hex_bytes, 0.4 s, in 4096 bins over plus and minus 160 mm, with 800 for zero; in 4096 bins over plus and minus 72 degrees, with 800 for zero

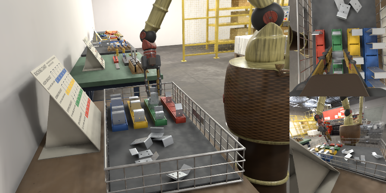R 22 360 1154, 4 94 -33, -99 -1 -16, 39. Base. Camera 500, -2 31 95, 100 6 0

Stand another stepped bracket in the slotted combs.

40880150A8067EB804FF5800800800
